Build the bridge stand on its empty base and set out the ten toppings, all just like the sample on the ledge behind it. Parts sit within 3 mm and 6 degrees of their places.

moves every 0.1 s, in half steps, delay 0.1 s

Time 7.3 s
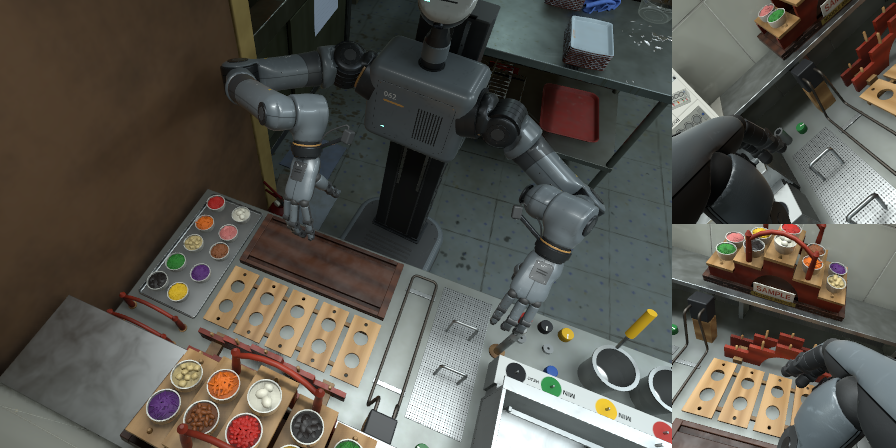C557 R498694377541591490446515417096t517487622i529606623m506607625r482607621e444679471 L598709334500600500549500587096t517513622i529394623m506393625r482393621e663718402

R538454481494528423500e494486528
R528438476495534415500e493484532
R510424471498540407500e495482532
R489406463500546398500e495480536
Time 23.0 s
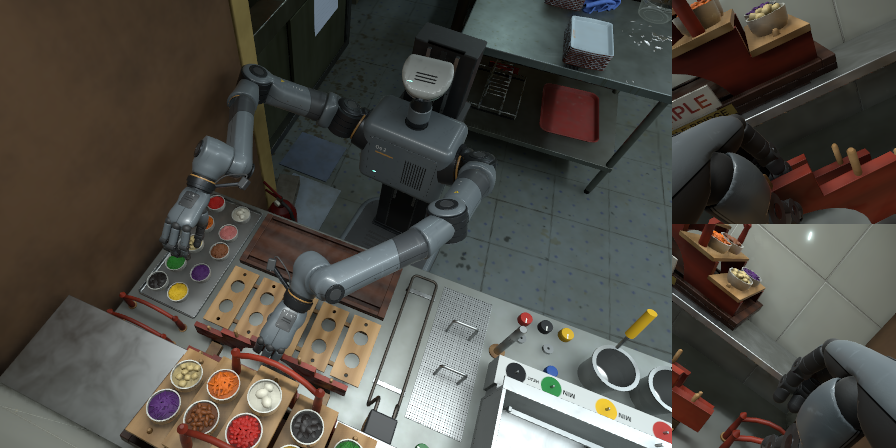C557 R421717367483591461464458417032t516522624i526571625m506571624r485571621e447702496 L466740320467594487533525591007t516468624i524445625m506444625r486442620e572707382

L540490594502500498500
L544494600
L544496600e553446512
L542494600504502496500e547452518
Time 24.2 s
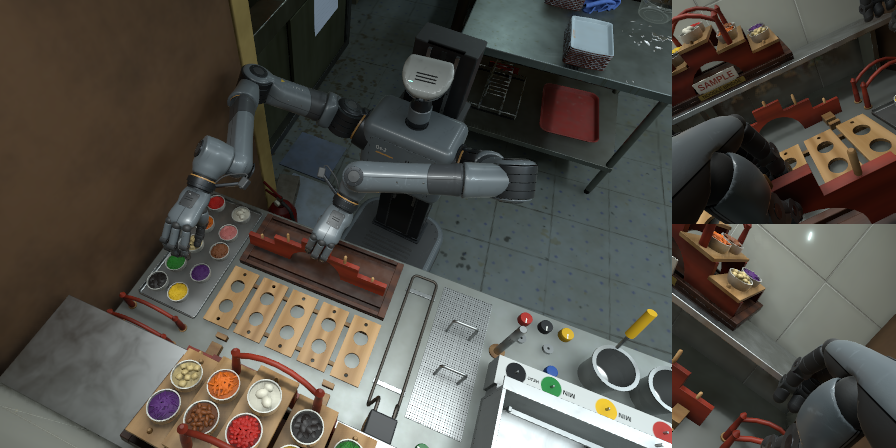C557 R421716367483591461464458417032t516522624i526571625m506571624r485571621e447702495 L494737383469595490535520592007t517468624i524445625m506444625r486442621e602678390

L540496598504502496500r500503499e512478523
L534508577e504484520
L522518554
L510512529
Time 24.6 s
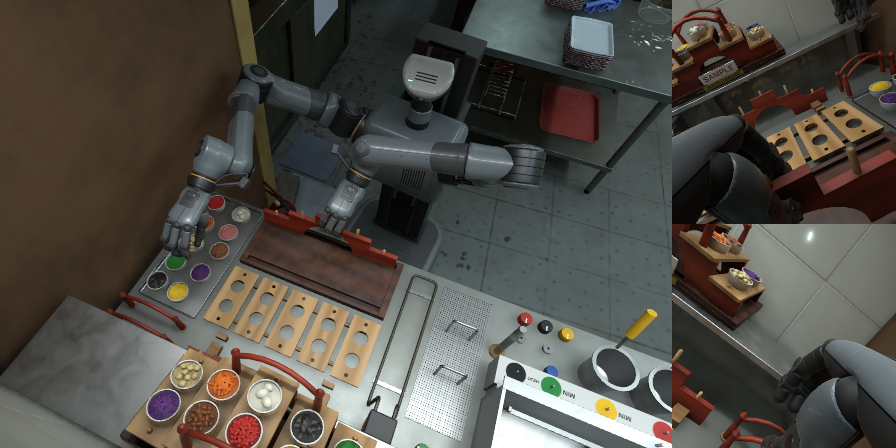C557 R421717368483591461464457417032t516522624i526571625m506571624r485571621e447702495 L502738402470595492536519592007t517468624i524445625m506444625r487444621e605673395

hold
L502500500
hold
L500502500
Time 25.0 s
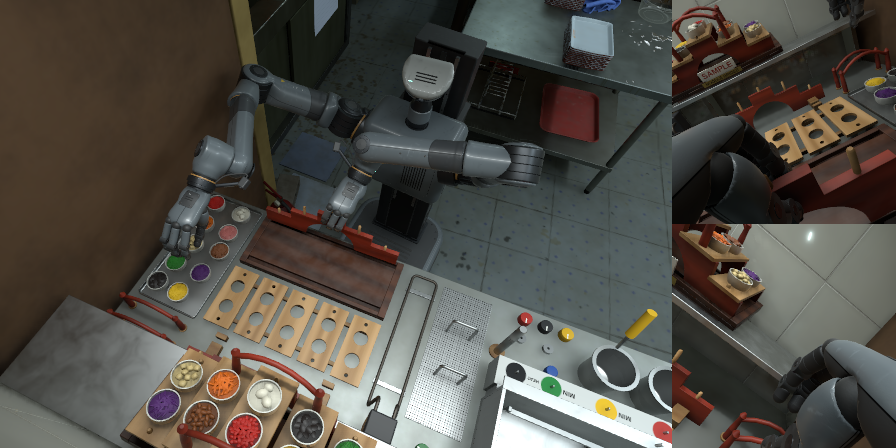C557 R421717368483591461464458417032t516522624i526571625m506571624r485571621e447702495 L502739404471595492536518592007t517468624i524445625m506445625r487444621e604672396

L502514500504502500500
L504526498506506500500
L504524496
L504514498
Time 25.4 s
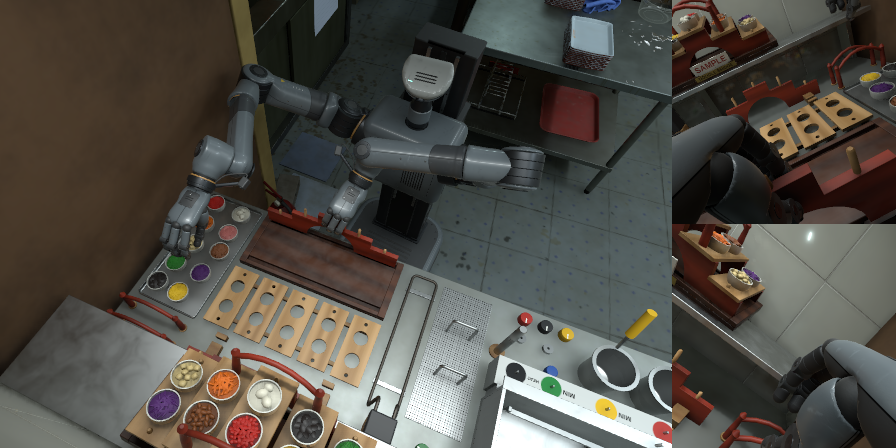C557 R421717368483591461464458417032t516522624i526571625m506571624r485571621e447702495 L503743404470595496538516591007t517468624i524445625m506445625r487444621e605674395

L502508500
L502506500
L504506498
L506506498
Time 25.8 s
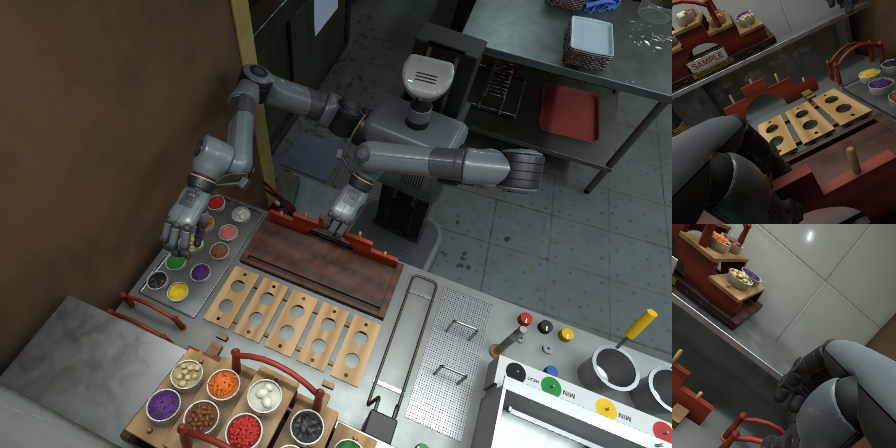C557 R421717368483591461464457417032t516522624i526571625m506571624r485571621e447702495 L503745404470595496538516591007t517468624i524445625m506445625r487444621e605675394

L502504500
L500506500500500498500
L498506500498500496500
L498506502
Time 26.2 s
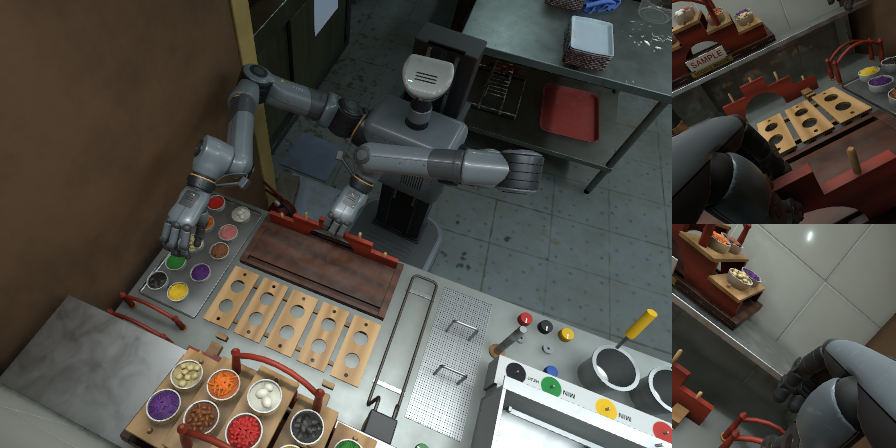C557 R421717368483591461464457417032t516522624i526571625m506571624r485571621e447702495 L503746404471596496539516591007t517468624i524445625m506445625r487444621e604675393

L500504502
hold
Lt501481494m500507497r500500501
hold
L500502500t501486496i499508497m500505498r500501500
Lt501495499i500503499m500502499r500501499
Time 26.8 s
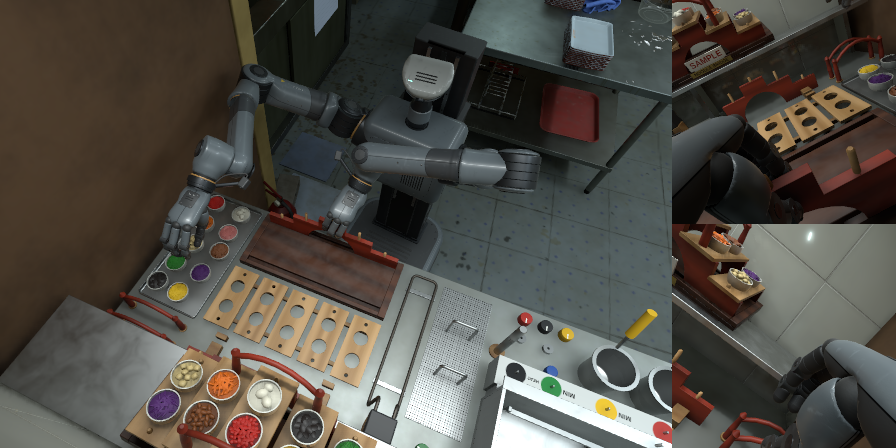C557 R421716368483591461464457417032t516522624i526571625m506571624r485571621e447702495 L503747404472596495538516591008t517469624i524444625m506444625r487444621e603675394

Lt500501500i500499500m500499500r500500499
Lt500501500r500498499
Lt500502500i500498500m500498500r500497500
Lt500502500i500498500m500497500r500497500
Lt500505500i501493500m500493500r499494500
Lt500509500i501488500m500488500r499490500
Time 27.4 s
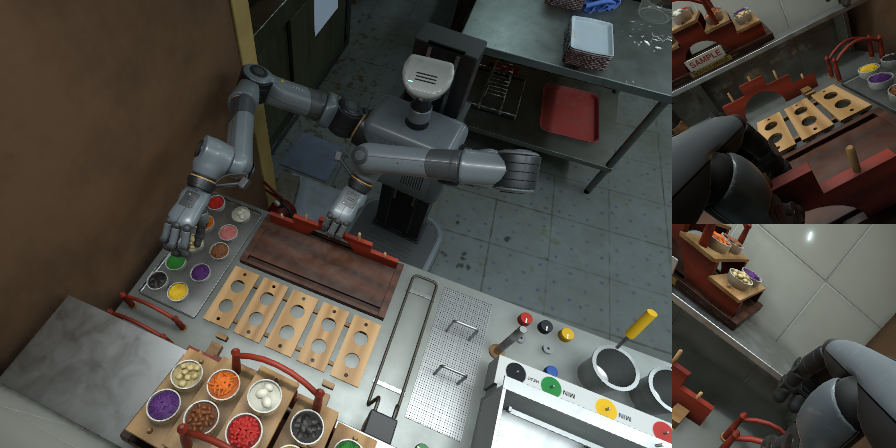C557 R421717368483591461464458417032t516522624i526571625m506571624r485571621e447702495 L503747404472596495539516591013t517471624i525442625m506441625r486441621e603675394

Lt500509500i501486500m500487500r499489500
Lt500505500r499491501
hold
Li500499500
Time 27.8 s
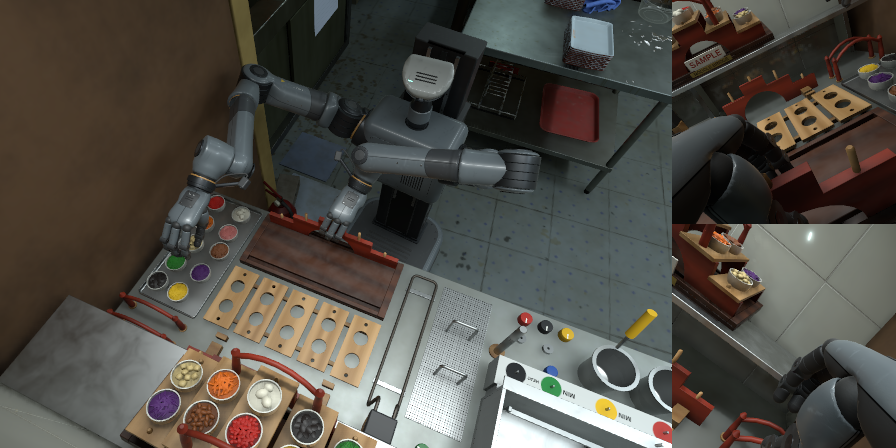C557 R421716368483591461464457417032t516522624i526571625m506571624r485571621e447702495 L503747404472596495539516591036t517480624i526427625m506428625r485428621e603675394

Lr500499500
hold
L500496500
L500470500
R504500496 L502444498
R522504480498500502500 L515432487498500500500
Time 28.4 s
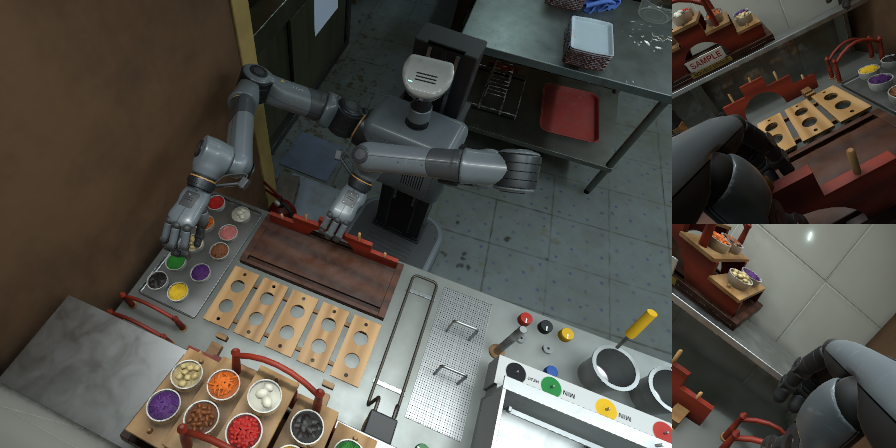C557 R421717368483591461464458417032t516522624i526571625m506571624r485571621e447702495 L503745404472596495538516591036t517480624i526427625m506427625r485427621e604675394

R543510459496500502500 L531438470498498500500e556496505
R563516439494500503500 L550454448496498502500
R576518426494500503500 L568472429494498503500
R583518423492500503500e507500434 L579482420494498503500
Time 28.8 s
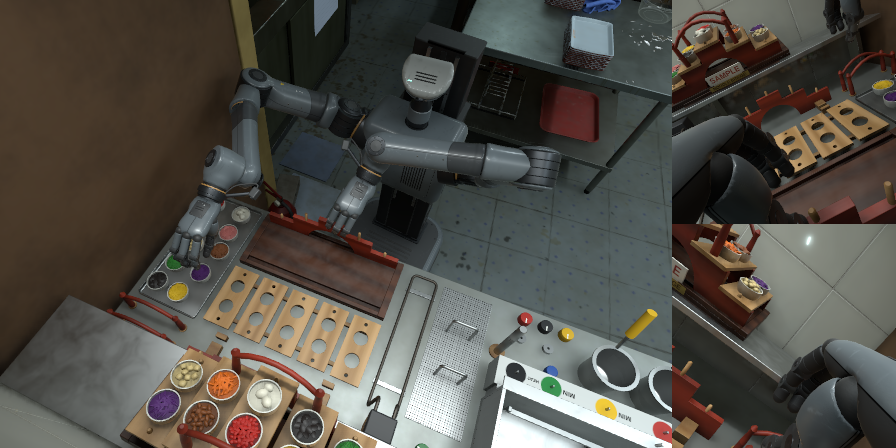C557 R429718360482589458465455418032t516522624i526571625m506571624r485571621e447702490 L509731398471596493538518591036t517480624i526427625m506427625r485427621e616674394

R580518424492500503500 L579482418494498503500
R580518426490500503500 L579480422494496503500
R578518426490500503500 L579482422494496503500
R579520422492500503500e524512422 L577482420494496503500e589552521
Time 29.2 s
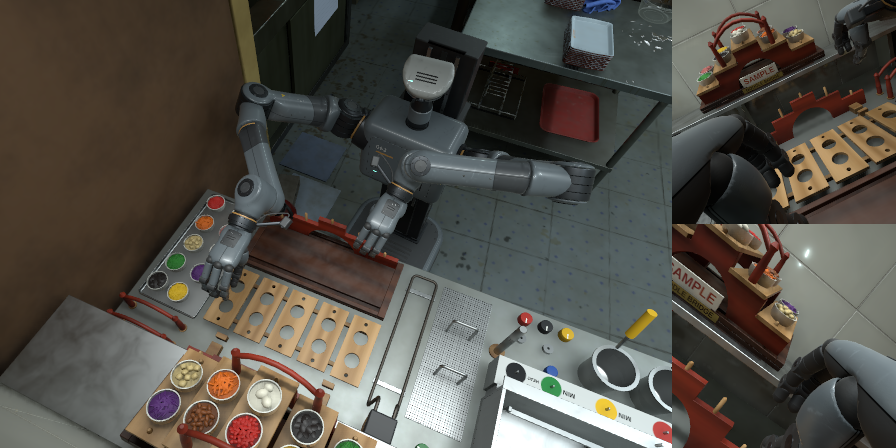C557 R447722343480586453466449421032t516522624i526571625m506571624r485571621e449704474 L526727380468594488535524591036t517480624i526427625m506427625r485427621e639684393

R579520422492500503500e531512420 L577484420494496502500e578550526
R574524424490500505500e535520421 L579480420492498501500e572554528
R562528427490500505500e536526425 L579482420492498503500
R534538433490500503500 L577482422494496503500
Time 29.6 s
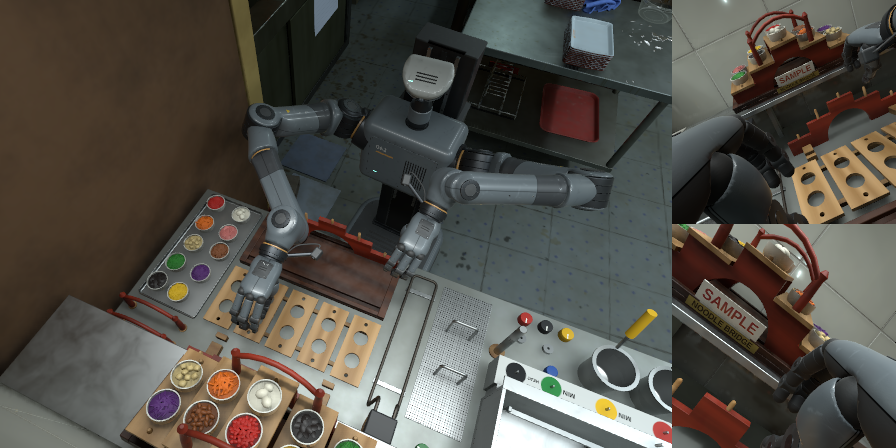C557 R464727326478582448467443425032t516522624i526571625m506571624r485571621e456707457 L543723362466593482533529590036t517480624i526427625m506427625r485427621e656696399

R509546443490500503500 L577482422494496503500
R490546455492500503500 L577482422494496503500
R485542463492500503500 L577480422492496503500
R490524479 L577480422492498503500
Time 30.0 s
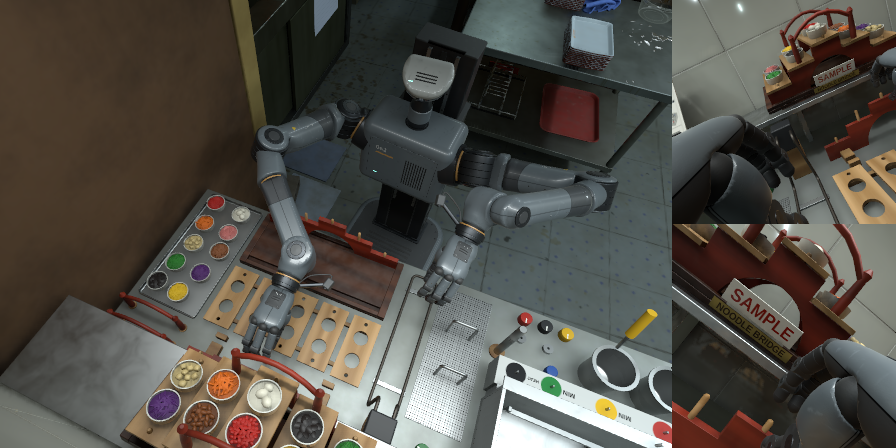C557 R468736313475578443468438428032t516522624i526571625m506571624r485571621e462715445 L560719345464591477530534589036t517480624i526427625m506427625r485427621e667707405

L577482422494498503500
L566486433496496504500
L550488448496498502500
L529492470496498502500
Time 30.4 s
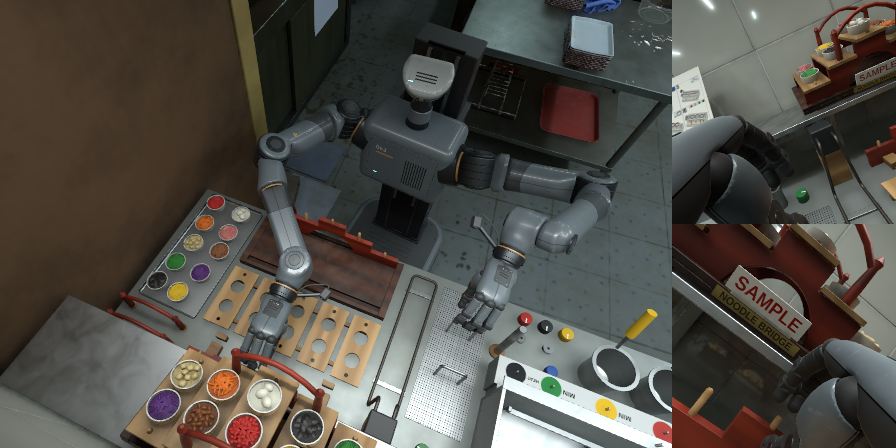C557 R467739310474577441469436430032t516522624i526571625m506571624r485571621e463718444 L576715328462588472527539588036t517480624i526427625m506427625r485427621e671712410

hold
hold
hold
R500500500
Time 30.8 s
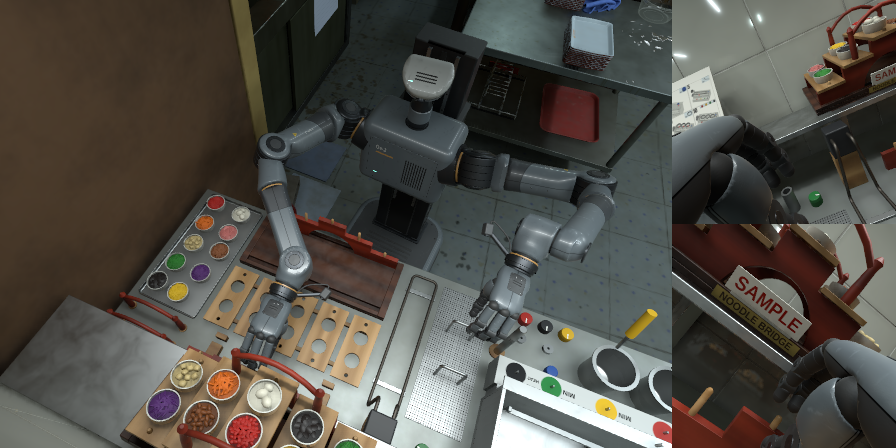C557 R467739310475577441469436430032t516522624i526571625m506571624r485571621e463718444 L579714324462588471526541587036t517480624i526427625m506427625r485427621e671712410

hold
R497506494498498502500
R490514481494498505500
R486520473493500507500
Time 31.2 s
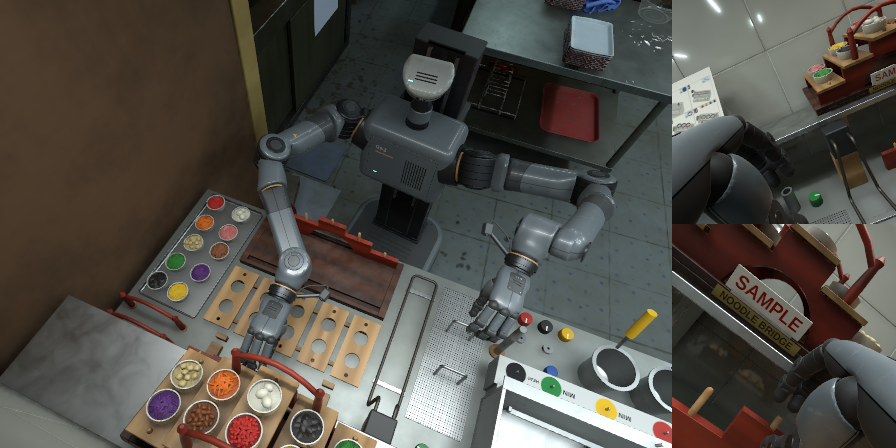C557 R466740309474576440470435430032t516522624i526571625m506571624r485571621e463719443 L579714325462588471526541587036t517480624i526427625m506427625r485427621e671712410

R488518475494500505500
R491518483500500500500
R495520492508500497500e513494489
R498520496519500494500
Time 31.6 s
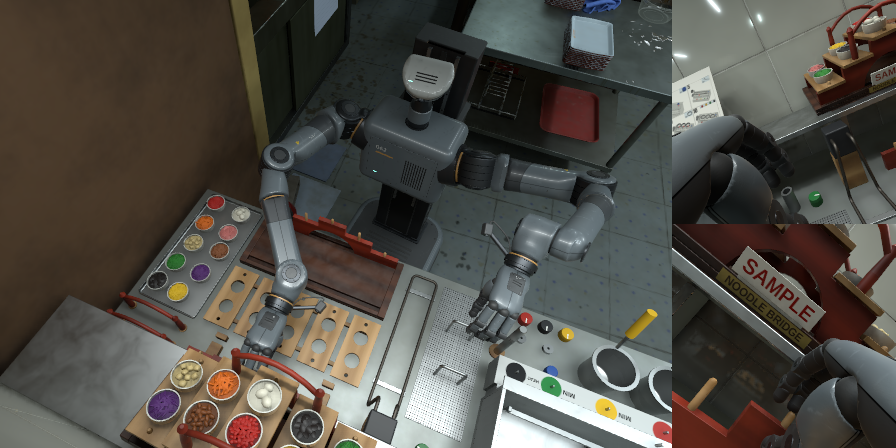C557 R464744304473574439472433431032t516522624i526571625m506571624r485571621e465724440 L579714325462588471526541587036t517480624i526427625m506427625r485427621e671712410

R498518496527500488500
R498516496531500487500
R498516496529500488500
R498514496525502490500
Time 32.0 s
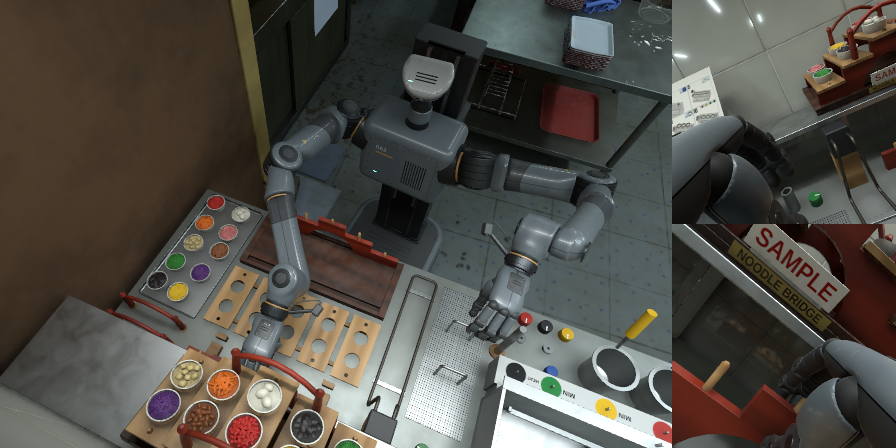C557 R463749304479587455467450420032t516522624i526571625m506571624r485571621e471719436 L579714325462588471526541587036t517480624i526427625m506427625r485427621e671712410

R498512496523502490500
R500508496517500491500
R502502498508500497500
hold
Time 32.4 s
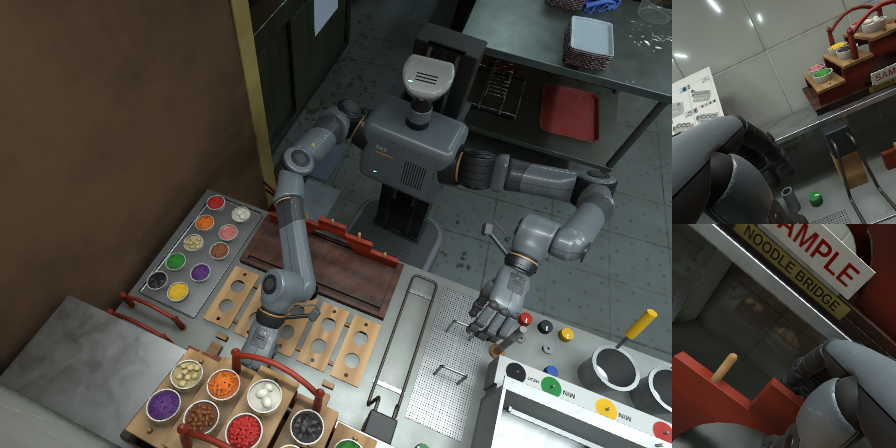C557 R463752303485594468464465414032t516522624i526571625m506571624r485571621e479718431 L579714324462588471526541587036t517480624i526427625m506427625r485427621e671712410

hold
hold
Rt500506500i500495500m500496500r500495500
hold
Rt500506500i500495500m500496500r500495500
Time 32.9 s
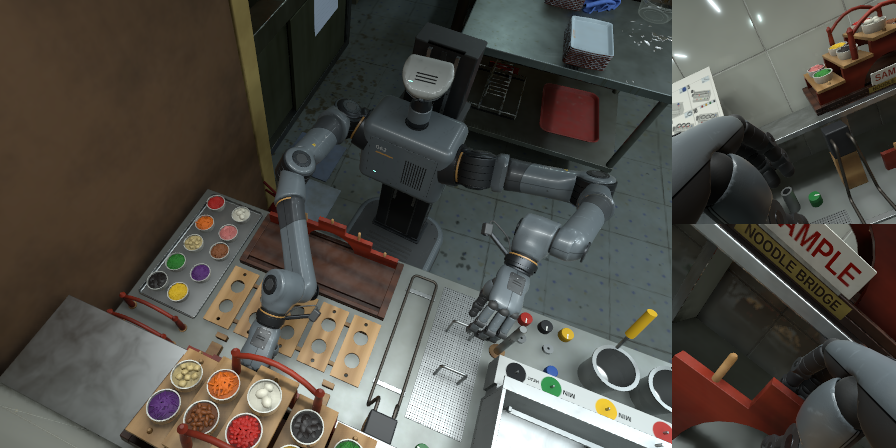C557 R463752303485594469464465414031t516523624i526570625m506571624r485570621e479718431 L579714325462588471526541587036t517480624i526427625m506427625r485427621e671712410

Rt500505500i500495500m500496500r500495500
Rt500504500i500495500m500496500r500495500
Rt500505500i500495500m500496500r500494500
Rt500505500i500495500m500495500r501494500
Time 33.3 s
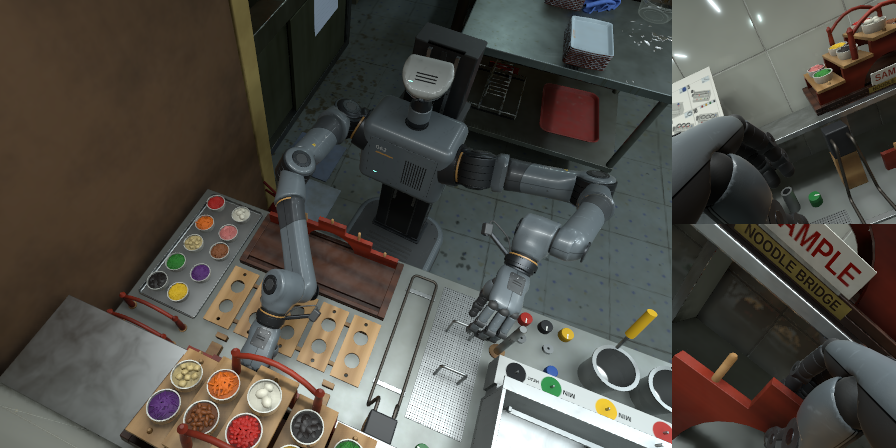C557 R463751303485594468464465414017t516530624i525563625m506565624r486564621e479718431 L579714325462588471526541587036t517480624i526427625m506427625r485427621e671712410

Rt500505500i500495500m500496500r501494500
Rt500500499i499494500m500495500r500500499
Ri500500499m500495500
Rm500495500r500501499
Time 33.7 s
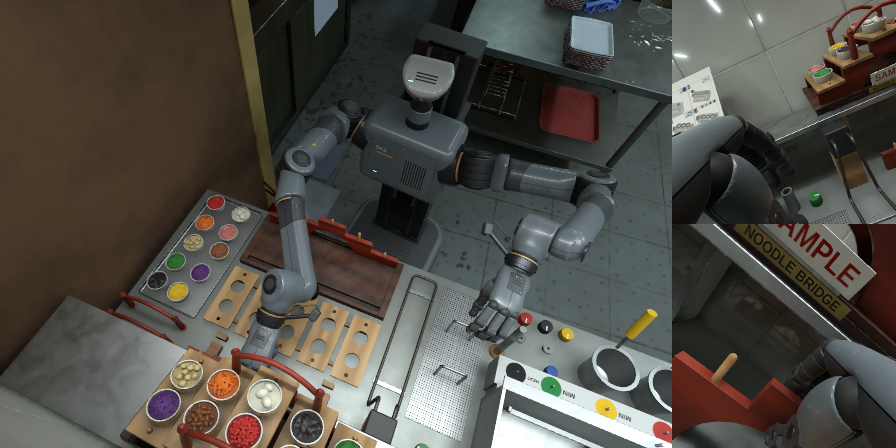C557 R463751303485594468464465414011t516532624i525559625m506560624r486560622e479718431 L579714325462588471526541587036t517480624i526427625m506427625r485427621e671712410

Ri500499499m500501500
Rt501509498i499493499m500499499
Rt502516496i499489498m500497498r500499500
Rt502520494i499488496m500494497r500498499
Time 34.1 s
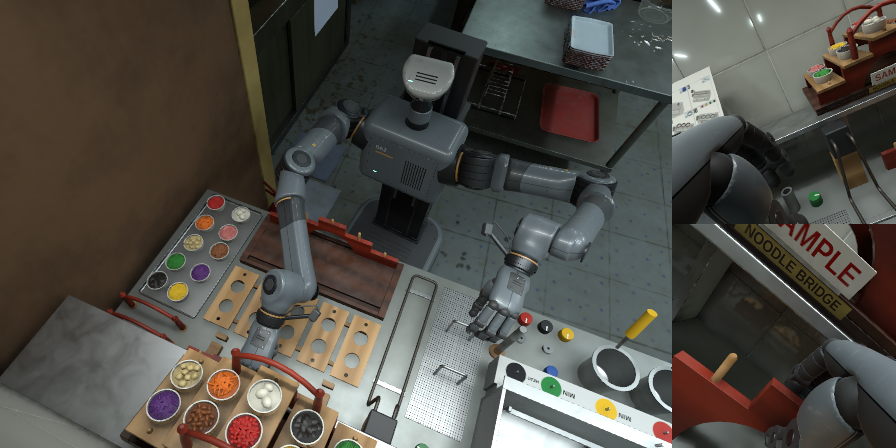C557 R463752303485594468464465414011t516531623i524558625m506559625r486561621e479718431 L579714325462588471526541587036t517480624i526427625m506427625r485427621e671712410

Rt502518494i499488495
Rt502518494i499488495
Rr500499500
R500496502498500502500
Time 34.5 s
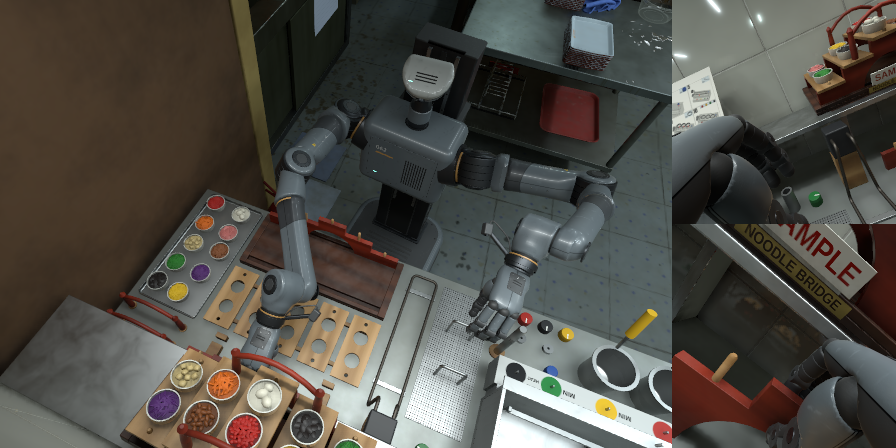C557 R463752303485594469464465414008t516533623i524557625m506558624r486560620e479718431 L579714325462588471526541587036t517480624i526427625m506427625r485427621e671712410

R502488504494500503500
R503480510490500505500
R505476516485500507500e463478529
R506476519483500507500e463478531
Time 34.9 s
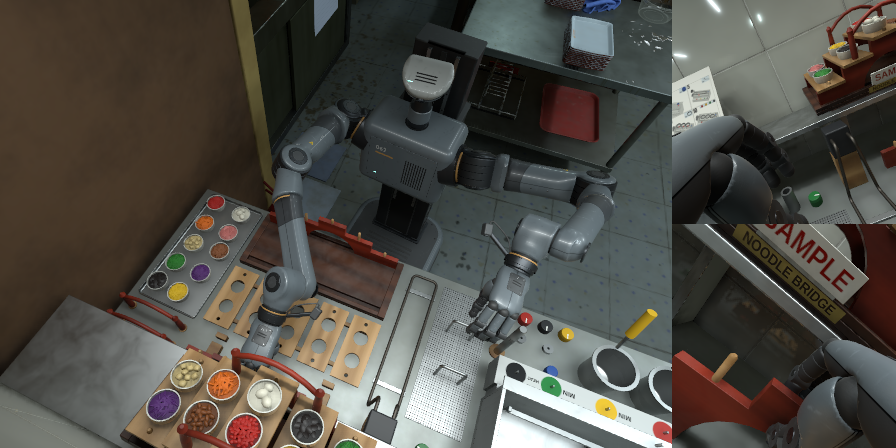C557 R464750304483592465464461415008t516533623i524557625m506558624r486560621e476717433 L579714324462588471526541587036t517480624i526427625m506427625r485427621e671712410

R508478521483498507500
R509484517488498505500
R505494508494500502500
R502498500498500500500
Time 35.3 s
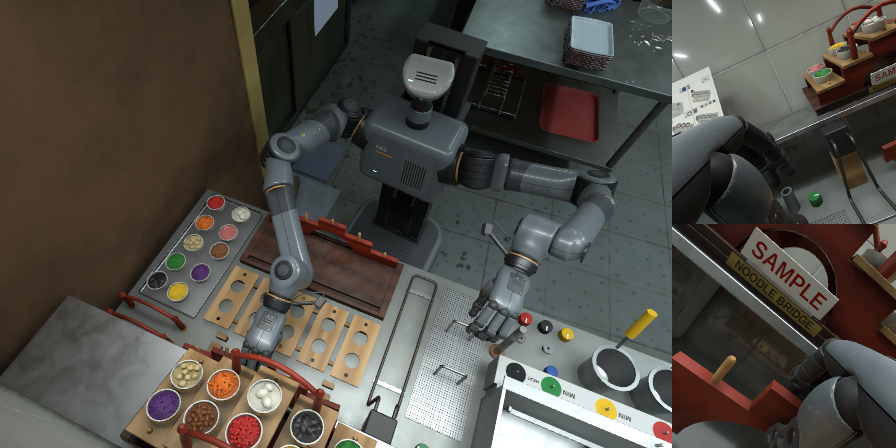C557 R465745308479586455467450420008t516533623i524556624m506558624r486560621e469714439 L579714325462588471526541587036t517480624i526427625m506427625r485427621e671712411

R500498500
hold
R505494514
R515486535
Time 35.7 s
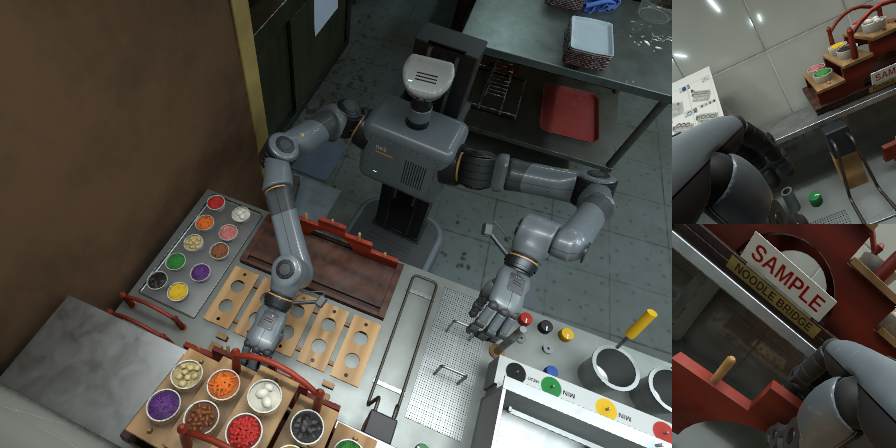C557 R465745308479586454467449420008t516533623i524556624m506558624r486560621e467713440 L579714324462588471526541587036t517480624i526427625m506427625r485427621e671712411

R525482556e468472542
R530480573504500498500e468462552
R535484583508500497500e467464558
R541488592513502493500e471464558
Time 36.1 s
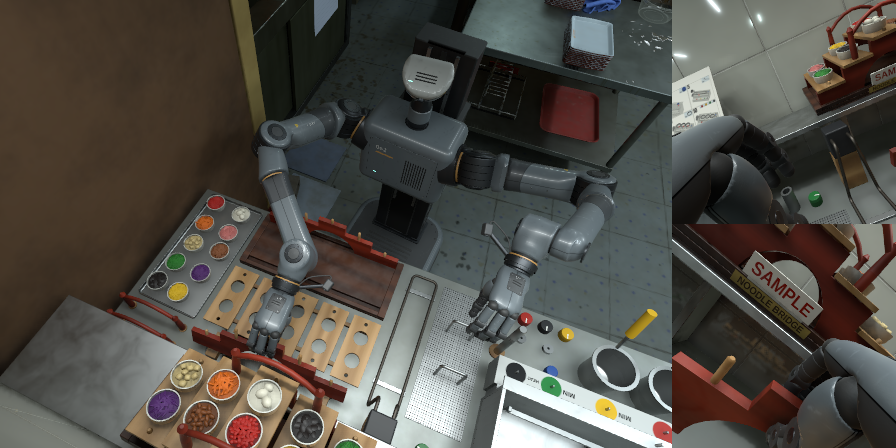C557 R470742318479586454467450420008t516533623i524556624m506558624r486560621e462709448 L579714324462588471526541587036t517480624i526427625m506427625r485427621e671712410

R544492596515504493500e477466556
R544492598517504493500e481468555
R544492598517502491500e485470555
R542492598517502493500e490470553
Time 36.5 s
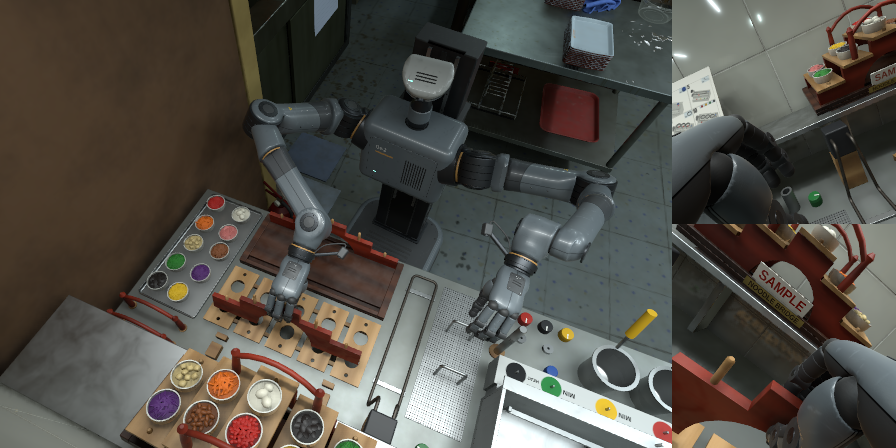C557 R479740339482591463463459417008t516533623i524556624m506558624r486560621e456702460 L579714324462588471526541587036t517480624i526427625m506427625r485427621e671712410

R542494598517502493500e492474551
R542492596517502493500e492476550
R537500585514502495500e495482542
R527514564512502497500
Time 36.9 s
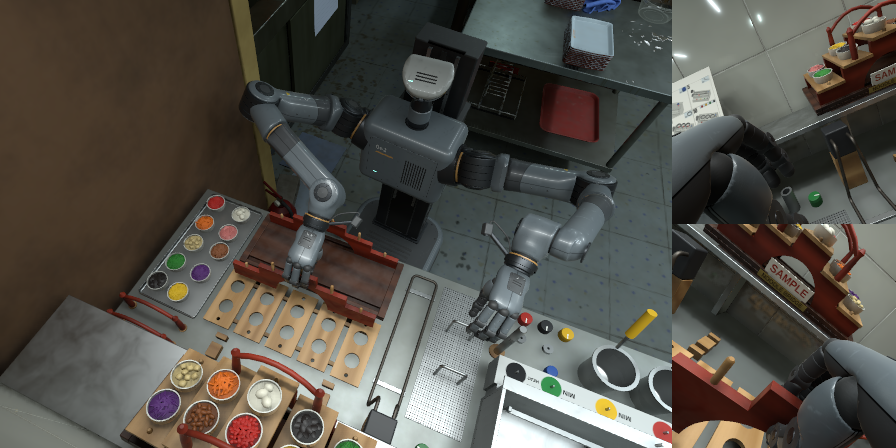C557 R488738360487595472460470414008t516533623i524556624m506558624r486560621e454697472 L579714325462588471526541587036t517480624i526427625m506427625r485427621e671712410

R517516538
R509508515504500498500
hold
Rt504518494i499488496m500496499r500498500
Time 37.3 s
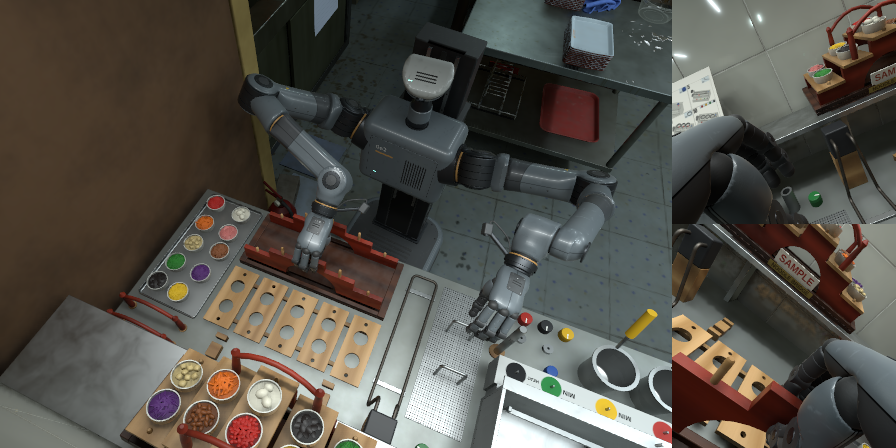C557 R492741370488597477458475413008t516533623i524556624m506558624r486560621e453696476 L579714325462588471526541587036t517480624i526427625m506427625r485427621e671712410

hold
R498506500502500498500
R496520500504500496500
R498526500502500494500
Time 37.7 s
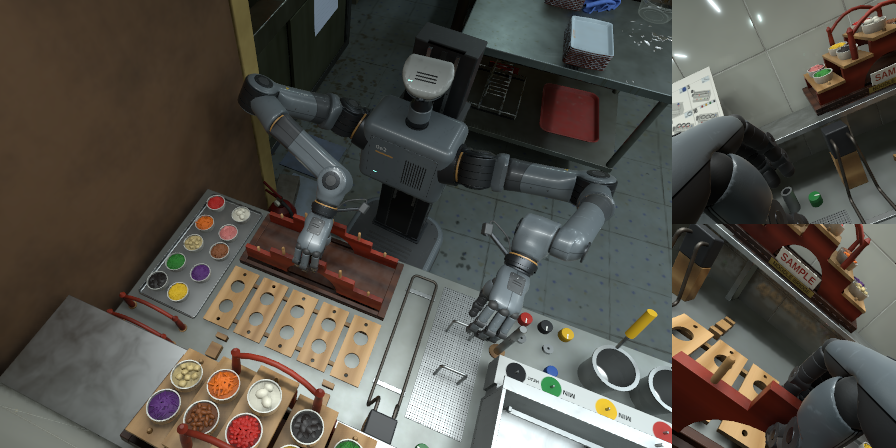C557 R492741370489597478458476412008t516533623i524556625m506557624r486559621e453696476 L579714325462588471526541587036t517480624i526427625m506427625r485427621e671712411

R500518500
R498508500500500500500
R498508500
R496510502
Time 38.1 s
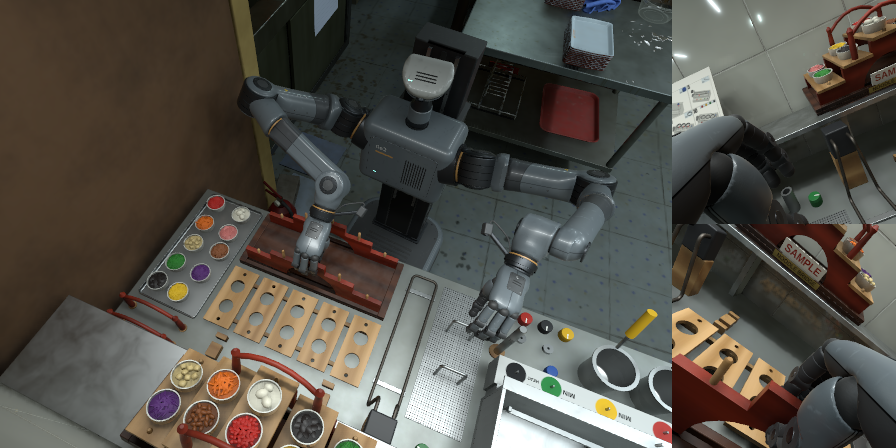C557 R492745370491597479458478412008t516533623i524556625m506557624r486559621e452697476 L579714325462588471526541587036t517480624i526427625m506427625r485427621e671712411

R494512503
R494516503
R496518502502500500500t502517494r500498499
R498520500504500502500
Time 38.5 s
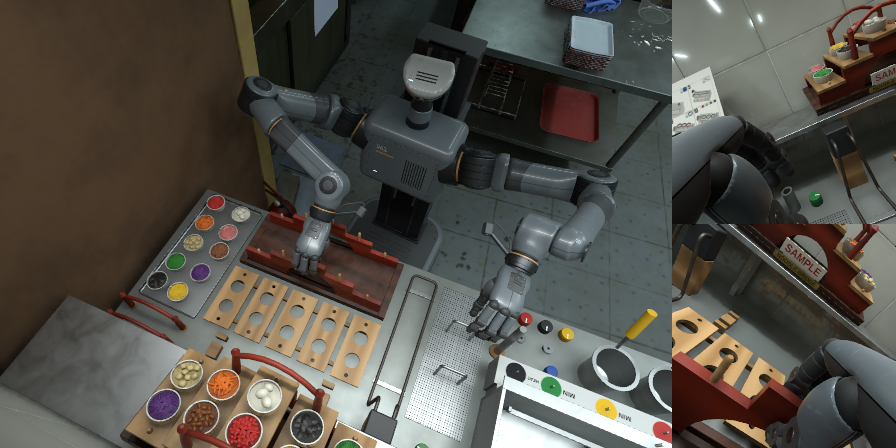C557 R492746370491597479458477412007t517533623i524556625m506558624r486559621e452698476 L580714325462588471526541587036t517480624i526427625m506427625r485427621e672712411

R498522498
R500522498504500502500
Rt502515495i499486494
hold
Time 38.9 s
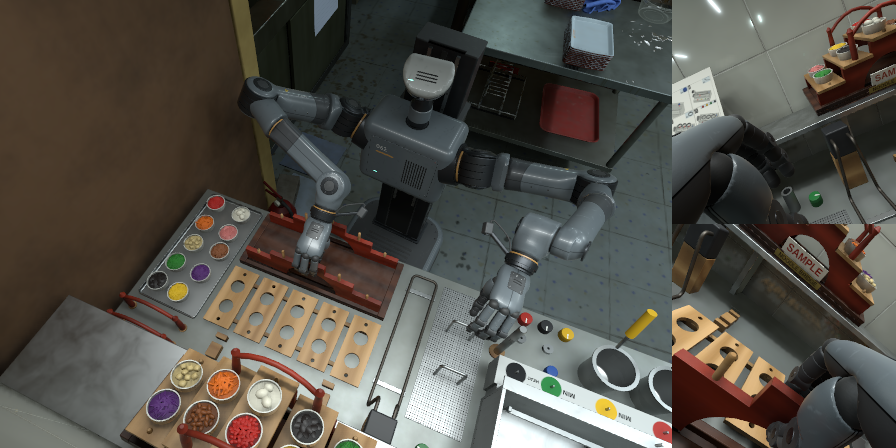C557 R492746370489597480459477412007t517534623i524557625m506558625r486559621e452698475 L579714325462588470526541587036t517480624i526427625m506427625r485427621e671712411

hold
R498508500502498500500
R498496500
R498490498500498500500
R498488498
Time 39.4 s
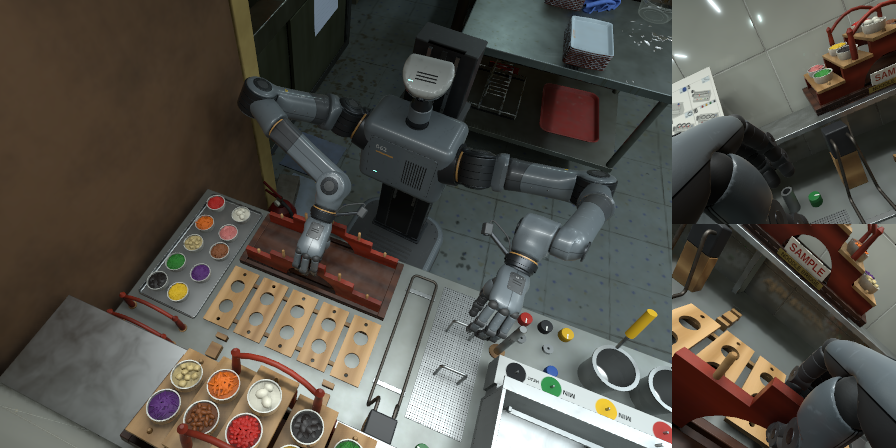C557 R492746370489598481460478411007t517534623i524557625m506558625r486559621e452698475 L579714325462588471526541587036t517480624i526427625m506427625r485427621e671712410

hold
R500494502
hold
hold
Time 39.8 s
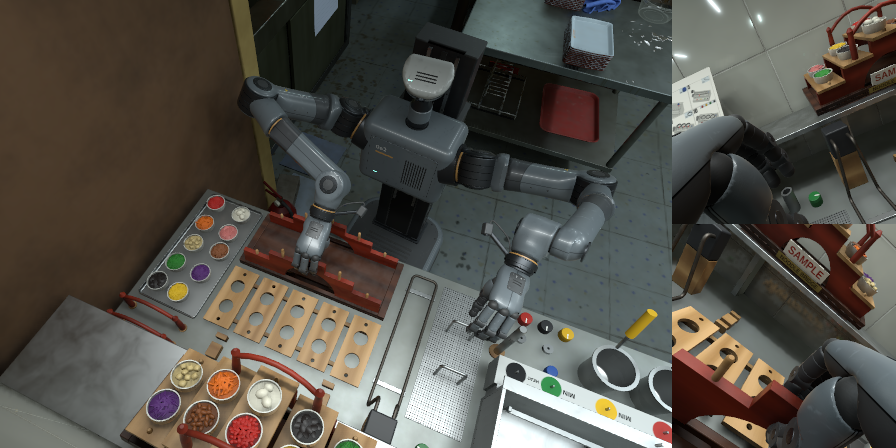C557 R492744370489597480460478411007t517533623i524556625m506558625r486559621e452697476 L579714325462588471526541587036t517480624i526427625m506427625r485427621e671712410

R500488498508500497500e510484497
R498480498517502493500
R500482498512500495500 L502500500
hold
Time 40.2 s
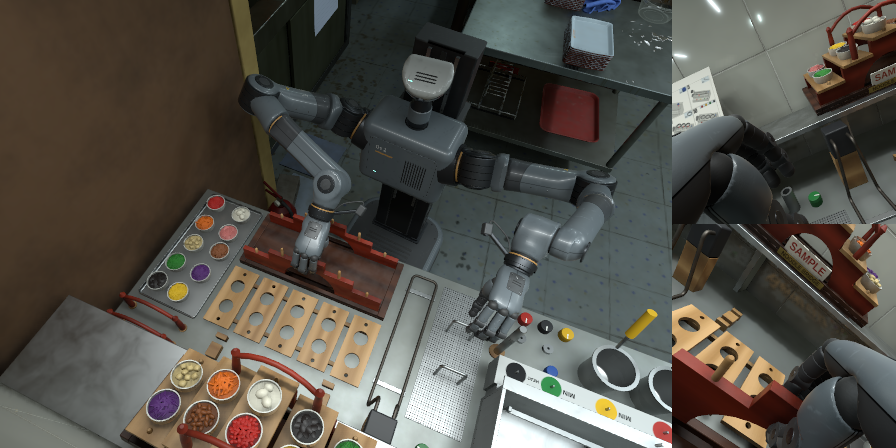C557 R492742370492599486459484410007t517533623i524556625m506557625r486559621e454695475 L579714325462588471526541587036t517480624i526427625m506427625r485427621e671712410

hold
hold
R502514502500502496500
R502526502500502494500
